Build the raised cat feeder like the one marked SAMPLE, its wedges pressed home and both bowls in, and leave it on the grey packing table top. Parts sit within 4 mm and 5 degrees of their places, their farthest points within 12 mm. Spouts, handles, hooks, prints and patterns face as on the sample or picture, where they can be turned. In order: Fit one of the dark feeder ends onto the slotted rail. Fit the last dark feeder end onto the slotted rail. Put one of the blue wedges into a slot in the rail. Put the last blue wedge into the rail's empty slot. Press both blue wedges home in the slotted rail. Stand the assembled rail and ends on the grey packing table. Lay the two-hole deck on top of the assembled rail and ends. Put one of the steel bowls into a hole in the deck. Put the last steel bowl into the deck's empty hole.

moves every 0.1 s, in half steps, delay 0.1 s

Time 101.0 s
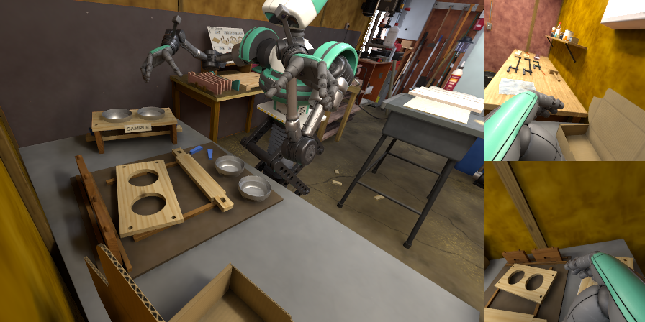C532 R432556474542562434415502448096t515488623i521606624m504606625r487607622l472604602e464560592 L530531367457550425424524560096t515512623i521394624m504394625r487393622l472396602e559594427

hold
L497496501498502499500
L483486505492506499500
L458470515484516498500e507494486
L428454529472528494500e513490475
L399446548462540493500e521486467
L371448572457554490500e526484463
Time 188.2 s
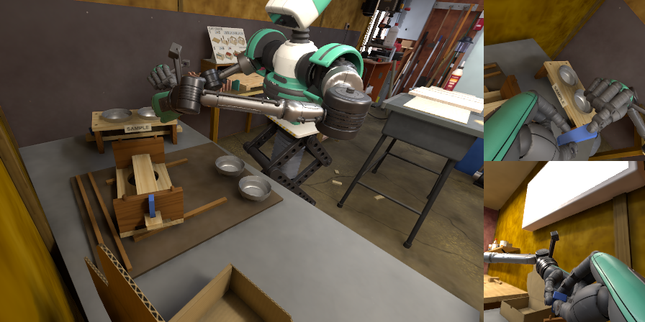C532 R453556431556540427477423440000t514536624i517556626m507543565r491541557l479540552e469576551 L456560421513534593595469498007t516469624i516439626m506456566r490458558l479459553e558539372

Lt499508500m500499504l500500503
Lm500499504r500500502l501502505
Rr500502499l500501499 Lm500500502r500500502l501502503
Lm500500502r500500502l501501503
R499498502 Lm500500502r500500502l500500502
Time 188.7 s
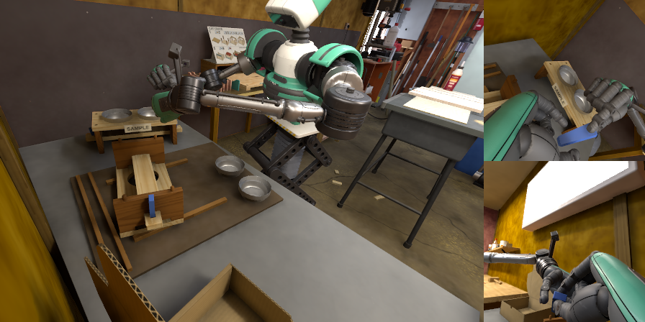C532 R453556431556540427477423440000t515536624i517556626m507544563r490542556l478541551e469576551 L456560421513534593595469498022t515479624i515428626m506455570r490458562l479461558e558539372

R497494509 Lm500500502r500500502
R493488519 Lm500500502r500500502
R488482527500502500500
R483480530504504500500 Lm500501501r500501501
R479490518512512496500 L501500492496498500500m500501501r500501501
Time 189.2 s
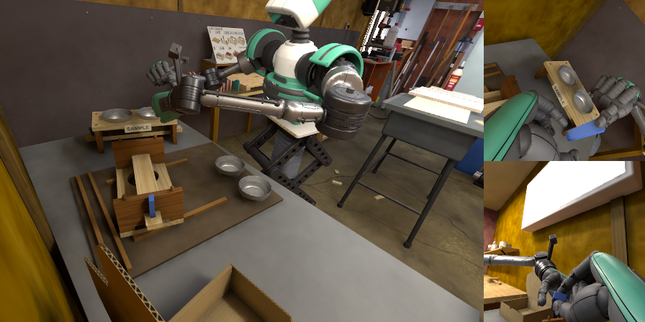C532 R451554435556540427476424440000t515536624i517556626m507544563r490543556l478542551e469576553 L456560421513534593595469497022t515479624i515428626m506455573r490458564l478461560e558539372

R477504500520518492500e486462531 L502502482491496501500
R477514487525524490500t504515496m500501500 L504506461482494504500m500500501r500501501
R476518485527526491500 L504508444474492507500
R476520485527526491500 L505510429467490509500
R474518484527526491500 L505510427465488508500
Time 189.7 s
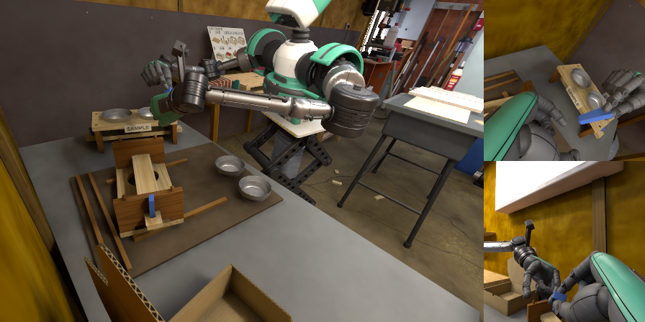C532 R445556435546550427460438433000t515536625i517556626m507545563r490543556l478542551e466566560 L457562412508547588596473506022t515479624i515428626m506456574r490460566l478461560e561537371

R474518484527526491500 L506510426463488508500
R474518484527526491500 L506512426463488508500
R474518484529526491500 L506512426462488510500
R472518483529526491500 L505514427462488510500e529484496
R472518483527526491500e483402477 L505512427460488509500e526482499
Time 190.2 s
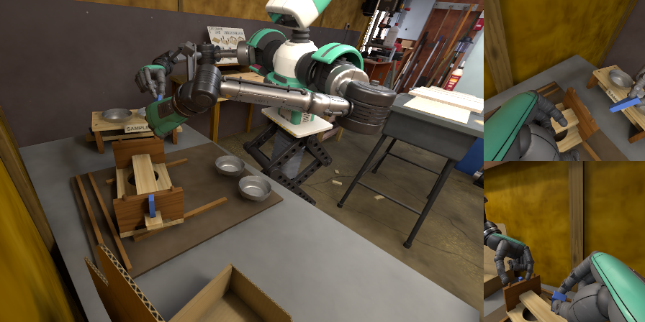C532 R438561430535563431440458432000t516536625i517556626m507545563r490543556l478542551e460548561 L457566393495572569596485524022t515479624i515428626m506456574r490460566l478461560e567534370

R472520483527526491500e490416471 L505512427461488507500
R472516483527528491500 L505512429463488508500
R472520483529528490500 L505516429463488508500
R470518483529528490500 L505514427462488510500
R470518483527526491500 L505514427462488510500
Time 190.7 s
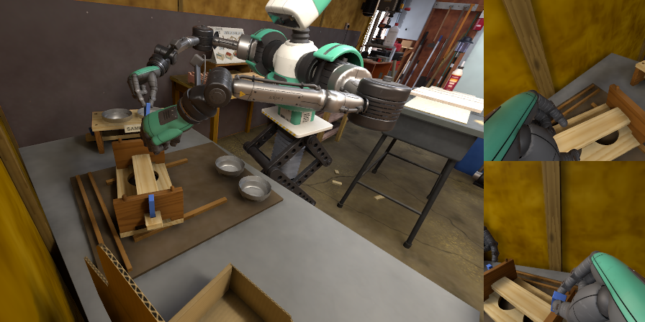C532 R430566427526576440423479440000t516536625i517556626m507545563r490543556l478542551e457531553 L458571373483590541593501536022t515479624i515428626m506456574r490460566l478461560e573532369

R471518481527526491500 L505516429462488510500
R473520481527526491500 L505516429462488510500
R479530482524524494500 L504514431465488508500
R484542486518518496500e501494451 L504516437468490507500
R493546491511510498500 L503512452475492506500
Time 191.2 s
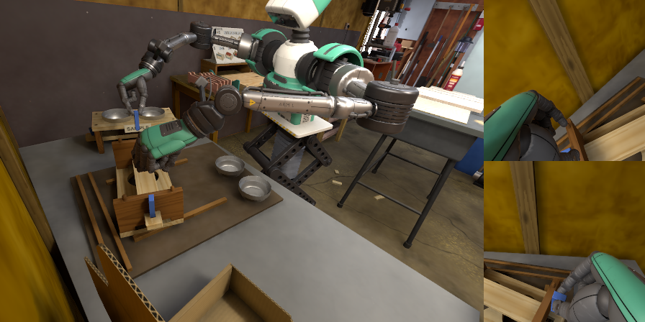C532 R424573422521586453411497455000t516536625i517556626m507545563r490543556l478542551e456527540 L459575354473596509588521542022t515479624i515428626m506456574r490460566l478461560e577532369

R496534494 L503506469482494504500e506496500
R501520498 L501500485490496503500
hold
hold
hold
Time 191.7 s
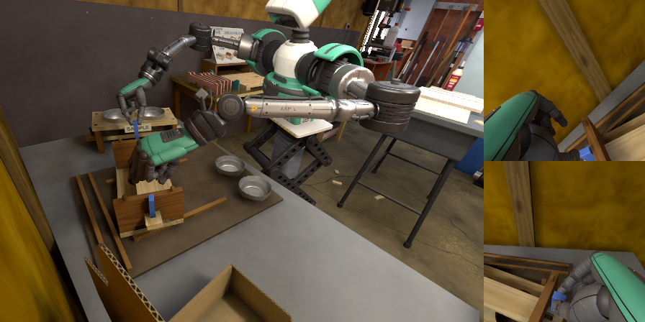C532 R423579421520587455409499458000t516536625i517556626m507545563r490543556l478542551e456528536 L459576348470596498586528543022t515479624i515428626m506456574r490460566l478461560e579532369

hold
R501506496501502498500
R504516495503502499500
R507530492504502500500
R508538490504502500500
R505538491
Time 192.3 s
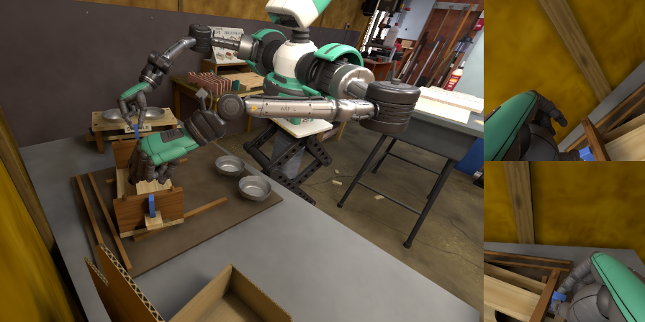C532 R423583420520588457409500459000t516536625i517556626m507545563r490543556l478542551e456529534 L459576348471596498586528543022t515479624i515428626m506456574r490460566l478461560e579532369

R501530496
R500522500t504515495
R502518501
R500512500
R500508500
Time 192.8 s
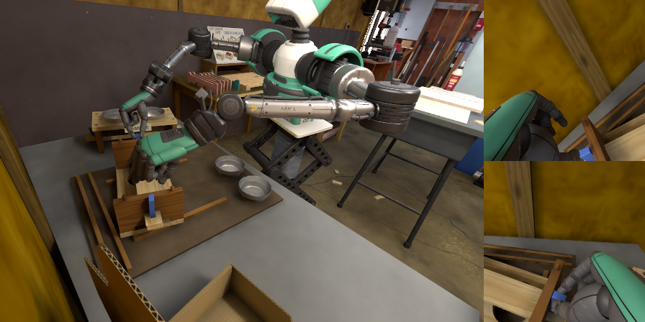C532 R424590419520588457409501459000t517536625i517556626m507545563r490543556l478542551e456532532 L459576348471596498586528543022t515479624i515428626m506456574r490460566l478461560e579532369

hold
hold
Rt501508497i501492497
Rt499500500i500499500
Rt500499500i500501500 L500500500
Rt500499500i500502500
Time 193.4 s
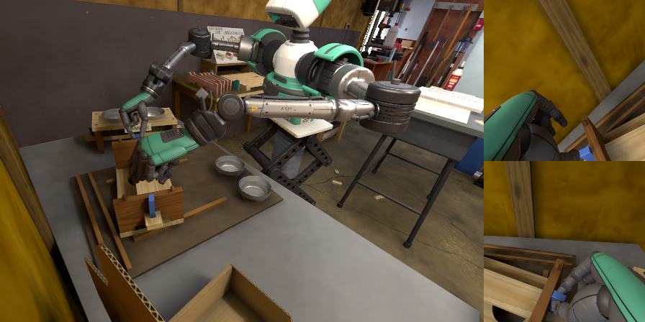C532 R424590419520588457409501459002t517535625i517557626m507545563r490543556l478542551e456533532 L459576348470596498586528543022t515479624i515428626m506456574r490460566l478461560e579532369

Rt500498500i500502500
Rt500497500i500503500
Rt499493499i499508499m500498503r500498504l500499503
Rt499492499i499509499m500499504
Rt499494500m500499507r500498507l501498506
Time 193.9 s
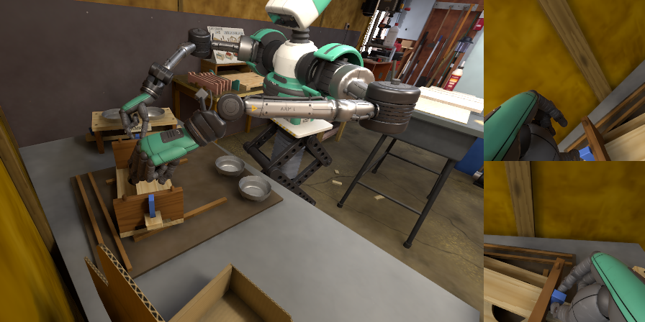C532 R424591419520588457409501459008t517531625i517562626m507545564r490543557l478541551e456533532 L459576348471596498586528543022t515479624i515428626m506456574r490460566l478461560e579532369

Ri499503500m500500506l500499503
Rt499500500m499500506r500500504l500500503
Rm500499503r500500502l500500502
R500492500m500500502r500500502
R502482501m500500502e501484498
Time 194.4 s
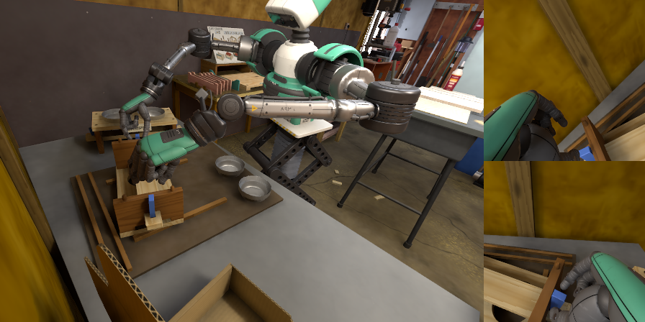C532 R424591419520588457409501459016t515525624i515569625m506543573r490541564l478540557e456533532 L459576348471596498586528543022t515479624i515428626m506456574r490460566l478461560e579532369

R502468501502502501500r500500501l500500501
R502458501504502506500
R504458500508502514500
R504466500513502522500
R507476498515504529500l501499501
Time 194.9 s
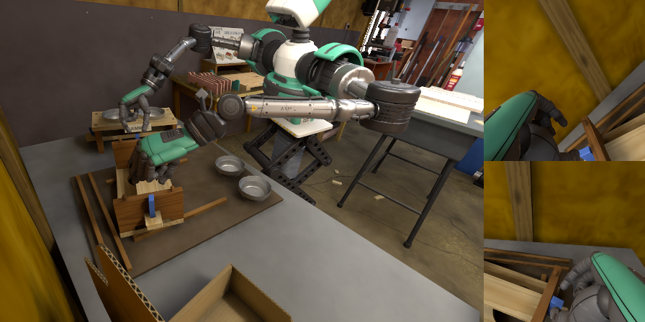C532 R424583419516590459408498460016t515525624i515569625m506543574r490541566l478540559e457528532 L459576348471596498586528543022t515479624i515428626m506456574r490460566l478461560e579532369

R507480498518504532500
R509482499518504532500
R508482501518506532500e512466473
R506484500515504529500
R504486500511504523500
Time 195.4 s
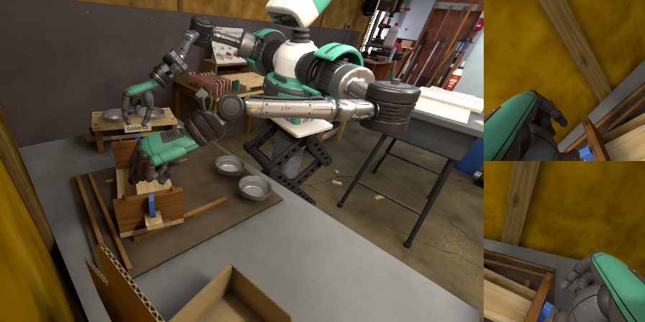C532 R425579420490596473410480462016t515525624i515569625m506543574r490541566l479539560e459521526 L459576348470596498586528543022t515479624i515428626m506456574r490460566l478461560e579532369

R503490499508502514500
hold
hold
hold
hold
hold
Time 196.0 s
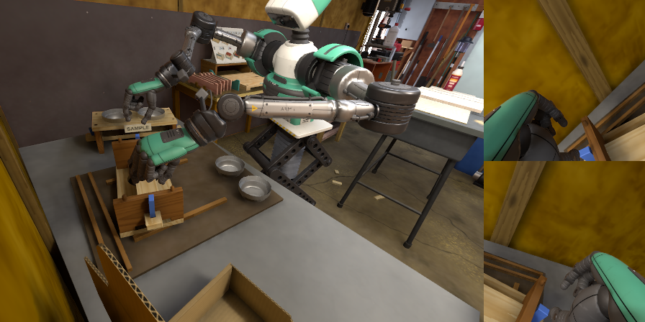C532 R425577420479595479412472462016t515525624i515569625m506543574r490541566l479539560e460518523 L459576348471596498586528543022t515479624i515428626m506456574r490460566l478461560e579533369

hold
R500502500
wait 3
Li500499500
Lt515494500i500489500m500501504r500500501
Lt541474492i500465496m498491530r500500517l500501506
Lt551453477i507443482m496449551r496473548l497492529
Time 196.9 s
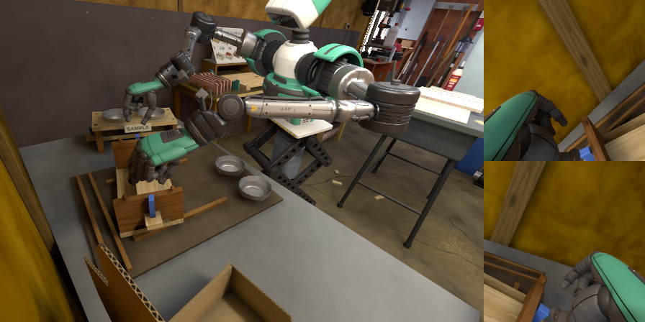C532 R425577420479595479412472462016t515525624i515569625m506543574r490541566l479539560e460518523 L459576348471596498586528543022t518478625i515425626m506457575r490460566l478461560e579533369

Lt535440461i510449477m498404531r493421546l487458543
Lt499439455i509466477m500406498r493403514l480425523
Lt487461470i506485487r496425483l482430498
Lt491484487i503495496r500476488l494467489
Lt497500501i498510510m500499500r501496497l500491493
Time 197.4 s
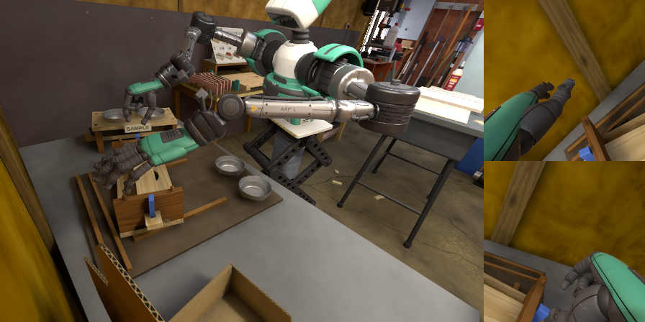C532 R425577420479595479412472462016t515525624i515569625m506543574r490541566l479539560e460518523 L459576348471596498586528543029t562401577i525359600m504355610r482367608l460393598e579533369

Lt498515511i491540526m499542519r501521513l502505503
Lt489528514i490571527m500589503r504570509l507538511
Lt477540508i495576513m502594465r506592474l515571491
Lt469542496i500550501m503557453r506569450l515565466
Lt477530493i501522497r503526455l518531458
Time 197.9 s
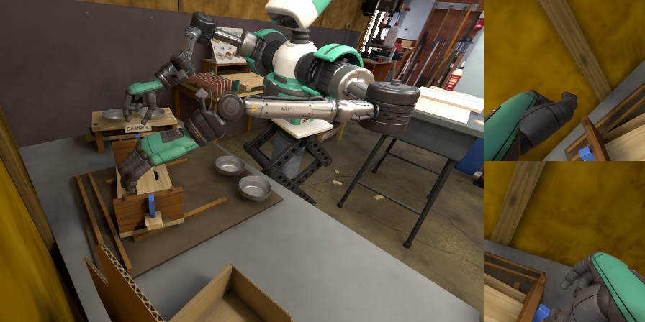C532 R425577420479595479412472462016t515525624i515569625m506543574r490541566l479539560e460518523 L459576348471596498586528543000t547424589i516426629m504440610r487434612l460431603e579533369

Lt486517496i500507499l506505476
Lt494506498m500501494r500500494
Lt498502498m500500495l500500497
Rt515506500i500511501m500500502r500500501 Lt498501499i501503499
Rt539523493i499537497m498512532r500498515l500499504 Lt499501499
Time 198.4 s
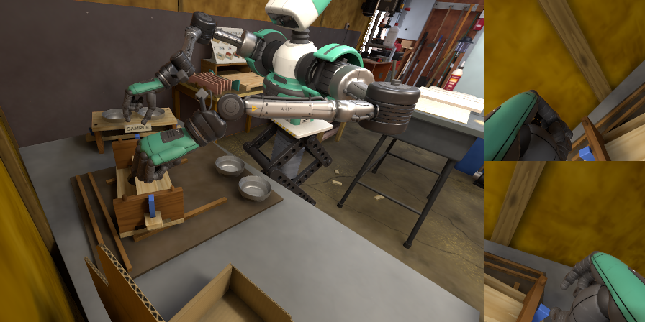C532 R425577420479595479412472462016t515525624i515569625m506543574r490541566l479539560e460518523 L459576348470596498586528543000t522455582i517450625m506457575r490460566l478461561e579533369

Rt549543477i503557485m496555551r496523547l496508529 Lt499501499i500501500
Rt535556462i509558473m497599528r492574548l487542544
Rt502558456i510536476m500596493r492604512l479576524
Rt492536470i508516486r496579484l485574495
Rt489517486i504502498m502511492r501525487l494537487
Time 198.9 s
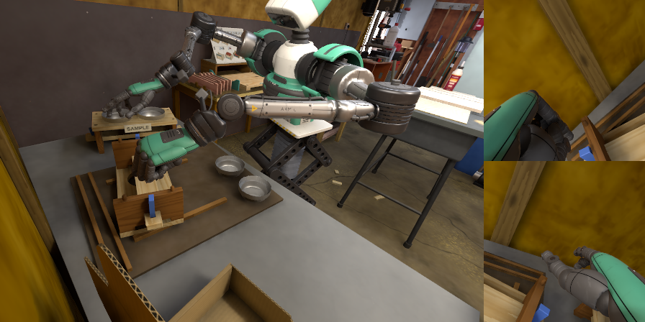C532 R425577420479595479412472462036t570585588i523637604m503635617r483609620l464578606e460518523 L459576348471596498586528543000t521456580i517452625m506457574r490460566l478461560e579533369

Rt495502499i499491509m500492506r501501498l499512491
Rt496488509i491461526m499456520r501480512l500496503
Rt490473514i490430526m500413502r504432510l507461514
Rt479460509i495423514m502410465r506408477l516427496
Rt469456498i499449501m503443454r506429453l516432467
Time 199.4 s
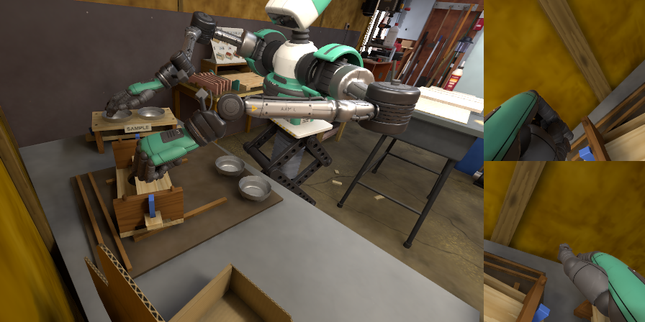C532 R425577420479595479412472462000t554590585i517603625m503600625r484610618l461606598e460518523 L459576348471596498586528543000t521456580i517452625m506457574r490460566l478461560e579533369

Rt476470494i501480497m502483469r503472454l505462458
Rt487484495i500496499
Rt493495496i501496499m500499494r500500492l504500494
Rt497498498m500500495l501501497 L500502500
R500510500t497499499m500500496 L502512501
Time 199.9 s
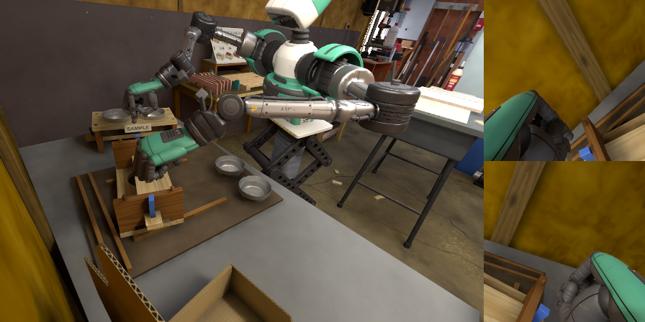C532 R425577420479595479412472462000t524546583i517551626m506544578r490540567l477538562e460518523 L459576348470596498586528543000t521456580i517452625m506457574r490460566l478461560e579533369

R500522500t499499498 L502524501
R501538498t499499498 L504540500
R501546498 L503552499500502500500
R501546498 L503550499
R500540500e500516489 L500542500
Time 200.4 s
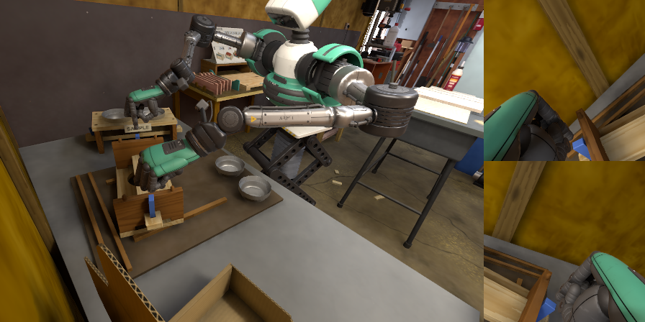C532 R425584419479595479412472462000t521544580i517548625m506544574r490540566l478539560e460522522 L460583348471596498586528543000t521456580i517452625m506457574r490460566l478461560e579535369

R500534500 L500536500
R502540501 L502544501
R500548500i500497499 L500552500
R498550499 L499554497i501504499
R499546497i500494498 L499546497i501509497
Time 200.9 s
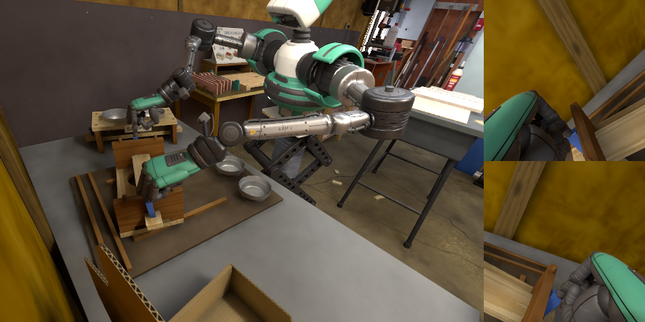C532 R425589419477595477412470463000t521544580i516555627m506544574r490540566l478539560e460525520 L460589348468595497586530542000t521456580i516445627m506457574r490460566l478461560e578537369

R501542498i501492498 L501544498i502510497
Ri501491497 Li502511497
R499542497i502489497 Li502513496
Ri502488496 Li502510497
Ri502487496 Li502509497
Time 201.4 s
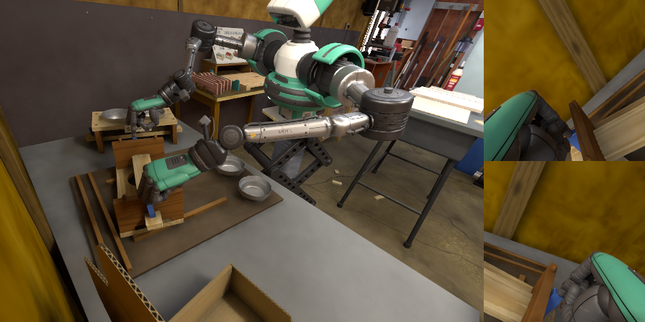C532 R424589419476594477412469463000t521544580i516557627m506544574r490540566l478539560e460526520 L460591348468595497585531542000t521456580i517449625m506457574r490460566l478461560e577537369

R503538499i502487496 L498524499i501508497
R503530499i502486495 L498516499i501508497
R503514499i502486495 L498500499502500494500
R503496499i502486495e502488501 L498482499i501507497
R505478498i502486495e504478501 L498466499i501506497
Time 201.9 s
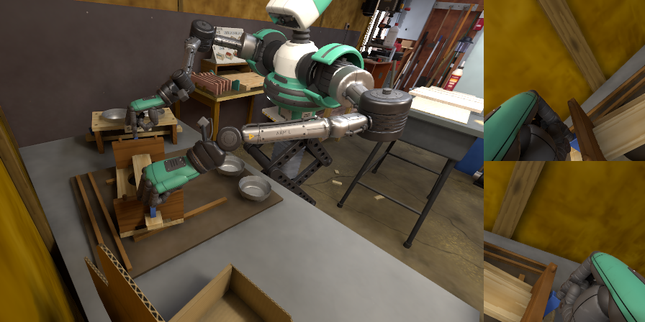C532 R424589420477595478412470463000t521544580i517550625m506544574r490540566l478539560e459525521 L459591347469595498586529542000t521456580i518455623m506457574r490460566l478461560e577537369

R504462500 L500450500i499497501
R502456501i500498499 L502456501i499494502
R499466502t500501500i499505502 L502466501i499495502
R500482500i499506502 L500482500
R498494499i499505502
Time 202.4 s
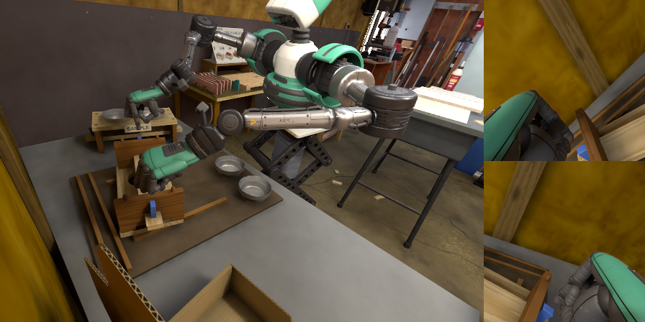C532 R425582419479595479412472462000t521543581i518543623m506544574r490540566l478539560e460521522 L460582347470595498586528542000t521456580i517453624m506457574r490460566l478461560e578535369

Ri500502501
hold
Ri500501500
hold
hold
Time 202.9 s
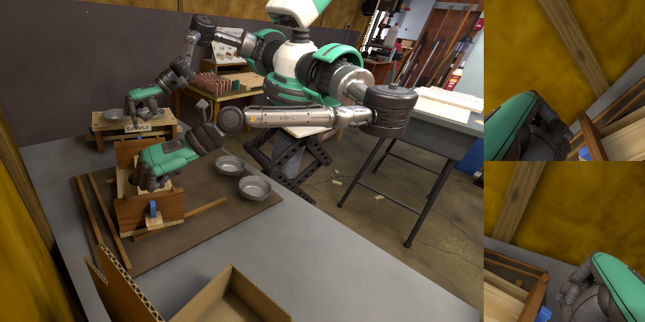C532 R425581419479595479412472462000t521544581i518547624m506544574r490540566l478539560e460520522 L459582347471596498586528542000t521456580i517452624m506457574r490460566l478461560e579535369

Ri500499500
L499502502
Ri499500500
Ri500501500
hold
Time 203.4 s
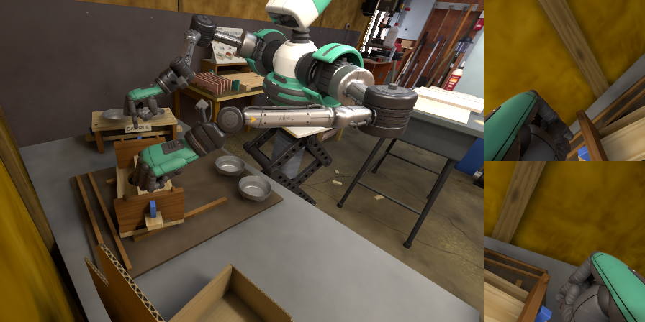C532 R424581419479595479412472462000t521544581i517547624m506544574r490540566l478539560e460520522 L459582347471596498586527542000t521456580i517452624m506457574r490460566l478461560e578535369

hold
R506508502i500502501 L500510500
R508518503500502500500 L501520498500502500500
R509528503 L503532499e494498500
R508530501499502502500 L503534499500502500500e494498500
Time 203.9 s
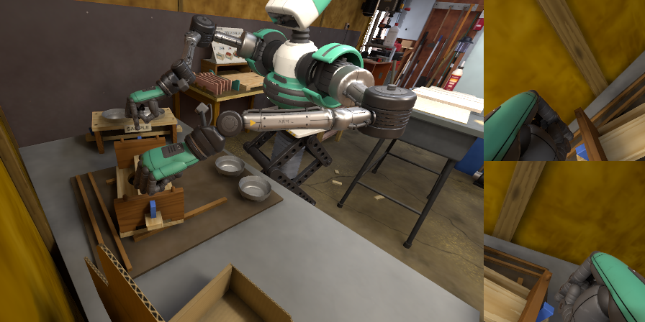C532 R425584420479595479411472463000t521544581i518547624m506544574r490540566l478539560e460521522 L459584347471596498587527542000t521456580i517452624m506457574r490460566l478461560e578535369

R506528500 L501530498e496504500
R502524501 L500526500
R500518500 L500520500
R500516500 L500516500
R502518501i499501500 L502514501
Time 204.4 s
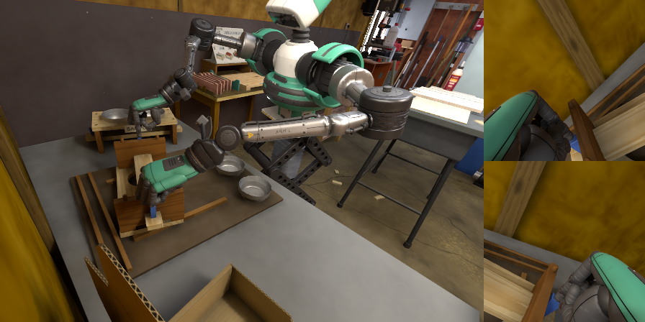C532 R426589419478595478411471464000t521544581i518547624m506544574r490540566l478539560e460524520 L459591347471596498587527541000t521456580i517452624m506457574r490460566l478461560e577536369

R500520500 L500512500
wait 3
R499520502 L499512497
R499522502 L499514497
R499526502 L500518500
R499530502 L500522500
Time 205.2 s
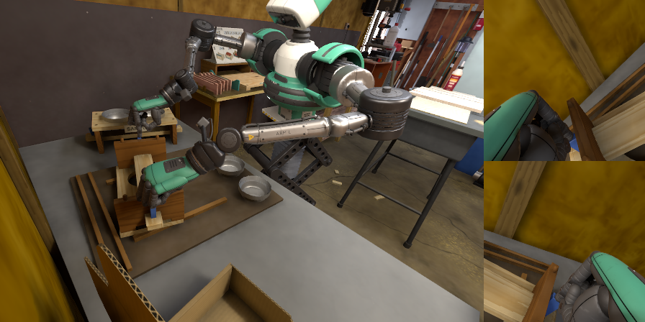C532 R426589419477595477412470464000t521544580i517547624m506544574r490540566l478539560e460525520 L459592347470595498587528541000t521456580i517452625m506457574r490460566l478461560e577536369

R500534500
R498538499i500501500 L499524497
R498538499 Li500502499
L499524497
R499532502
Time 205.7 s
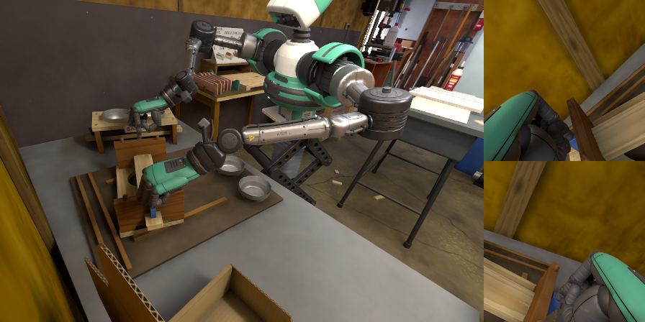C532 R426590419477594477412469464000t521544581i517549625m506544574r490540566l478539560e460526520 L460592347469595498586529541000t521456580i517451625m506457574r490460566l478461560e577537369

Li500501500
Li500499500
Li500501500
Ri499501500 Li500503499
L499524497i500502499
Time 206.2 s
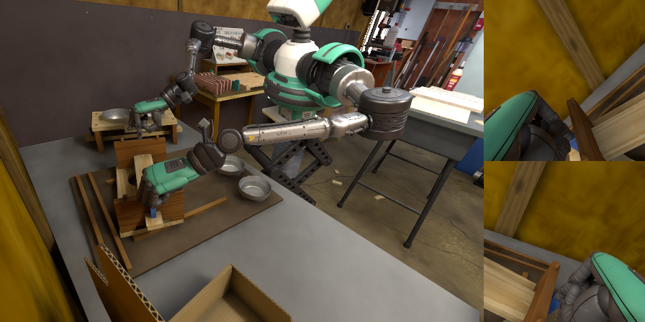C532 R426591419477594477412469464000t521544581i517549625m506544574r490540566l478539560e460526520 L460592347469595498586529541000t521456580i517452625m506457574r490460566l478461560e577537369

R497530501 L499526497
R497532501 L498528499
R496534499e502506490 L500530500i500501500
R496536499 L500532500i500501500
L499534497i500501500
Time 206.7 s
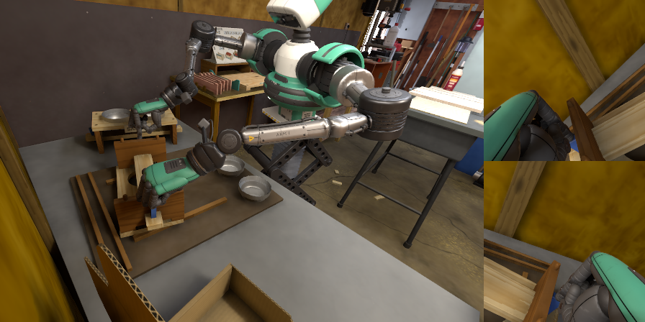C532 R426591419476594477412469464000t521544580i517548624m506544574r490540566l478539560e460526520 L459592347469595498586530541000t521456580i517453624m506457574r490460566l478461560e577537369

R498538499i499502500 Li500501500
Ri499503500 L499534497
Li500499500
Ri499504501
R496534500 Li500501500
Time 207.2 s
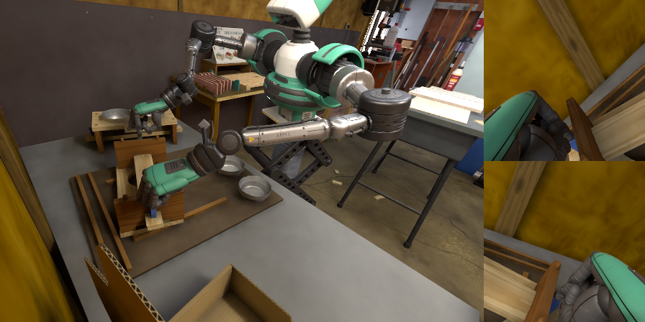C532 R426592419476594477412469464000t521544581i517548625m506544574r490540566l478539560e460526519 L459593347468595498586530541000t521456580i517452624m506457574r490460566l478461560e577537369

Ri499504501 Li500498501
Ri499505501 L499532497i500499501
R496536499 L498534499i500502499
R496538499 L496536499i500502499
R496540499i499505501 L496538499i500501500
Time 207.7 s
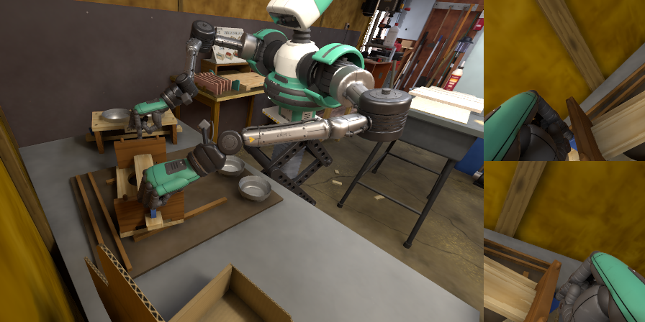C532 R427592419476594477412469464000t521544581i517549625m506544574r490540566l478539560e460526519 L460593347468595498586530541000t521456580i517451625m506457574r490460566l478461560e577537369

R496542499i499506501 L498538499i500499500
R496542499 L498538499i500501500
hold
Ri498506501 Li500501500
Li501504499
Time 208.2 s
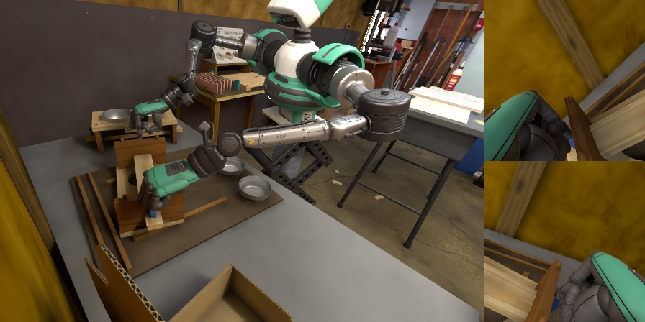C532 R427592419476594476412469464000t521544581i517550625m506544574r490540566l478539560e460526519 L460594348468595498586530541000t521456580i517450625m506457574r490460566l478461560e577538369

Ri498506501 Li501505498
hold
R494538498i498507501 L496530499
R494532500 L496524499i500503499
R494522500 L496518499i500502499
R494512500 L496510499i500503499
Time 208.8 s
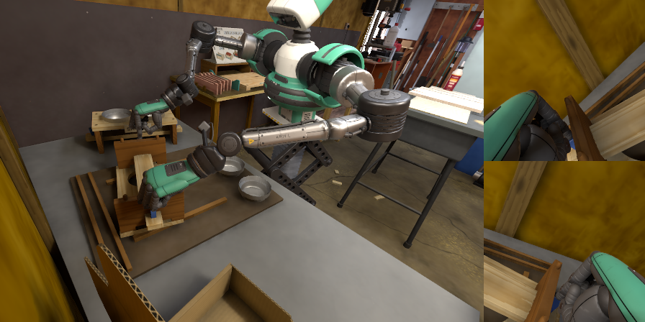C532 R427592419476594477412469464000t521544581i517550625m506544574r490540566l478539560e460526519 L459594347469595498586529541000t521456580i517451625m506457574r490460566l478461560e576538369

R494502500 L498502499
R496496500 L500498500
R497492501i498509502 L500496500i501503499
Li501504499
Ri500499500
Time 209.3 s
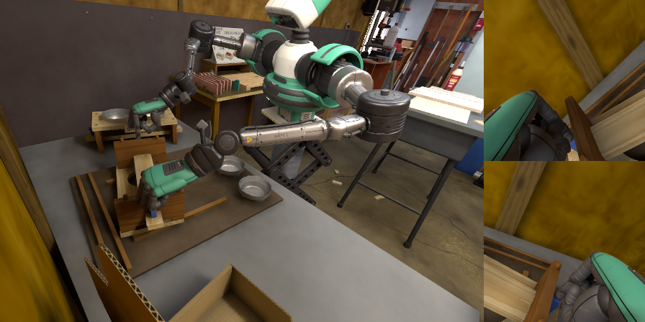C532 R426591419478595479411471464000t521544581i516553626m506544574r490540566l478539560e460525520 L459593347470596498587528541000t521456580i517453624m506457574r490460566l478461560e577537369

Ri501494498 Li500499500
Li499497501
hold
Ri500499500
R500502500501500496500 L502502501501500498500
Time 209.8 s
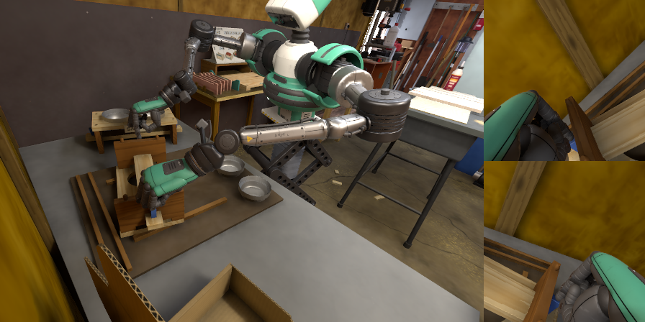C532 R426591419478595479411471464000t521544581i517548624m506544574r490540566l478539560e460525520 L459593347471596498587527541000t521456580i517453624m506457574r490460566l478461560e577537369

R497504501503498492500 L502504501501500496500
R497506503503498491500 L502506501502500494500
R497510503 L500510500
R499512502e501500496 L500514500
R500516500 L500520500
